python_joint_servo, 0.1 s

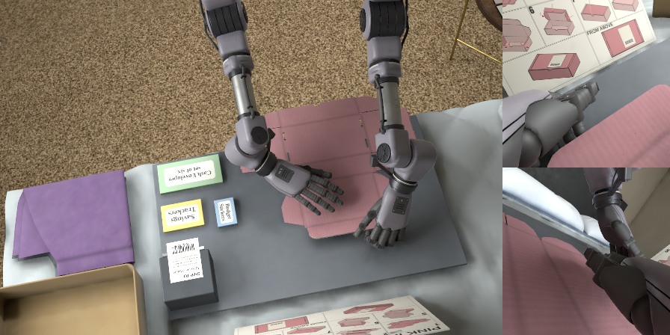R joints 6 -9 68 53 -51 -79, 463 -26 697, 16 35 -92, 58 73 37, 29, tips 56 103 75, 30 143 97, 5 152 104, -20 141 101, -44 121 85. L joints 28 -7 46 27 -45 -18, 584 101 724, -13 -37 -92, -97 22 5, 0, tips 64 -96 80, 24 -77 105, 5 -84 111, -14 -79 106, -33 -68 91. Torso joints 595. Base. Camera 1211 -135 2216, -49 -2 -87, 12 99 -9
right.servo_j([0.112, -0.152, 1.183, 0.932, -0.887, -1.381])
right.gripper.move(0.029)
right.move_thumb(0.056, 0.103, 0.075)
right.move_index(0.030, 0.143, 0.097)
right.move_middle(0.005, 0.152, 0.104)
right.move_ring(-0.020, 0.141, 0.101)
right.move_little(-0.044, 0.121, 0.085)
left.servo_j([0.492, -0.114, 0.795, 0.476, -0.789, -0.306])
left.gripper.move(0.000)
left.move_thumb(0.064, -0.096, 0.080)
left.move_index(0.024, -0.077, 0.105)
left.move_middle(0.005, -0.084, 0.111)
left.move_ring(-0.014, -0.079, 0.106)
left.move_little(-0.033, -0.068, 0.091)
torso.move(0.595)
base.move(0.000, 0.000, 0.000)

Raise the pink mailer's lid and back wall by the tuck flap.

right.servo_j([-0.037, -0.137, 1.386, 0.920, -0.937, -1.367])
right.move_middle(0.005, 0.153, 0.103)
right.move_ring(-0.020, 0.144, 0.097)
right.move_little(-0.044, 0.120, 0.087)
left.servo_j([0.489, -0.115, 0.798, 0.474, -0.788, -0.306])
left.move_index(0.024, -0.079, 0.105)
left.move_little(-0.033, -0.069, 0.091)
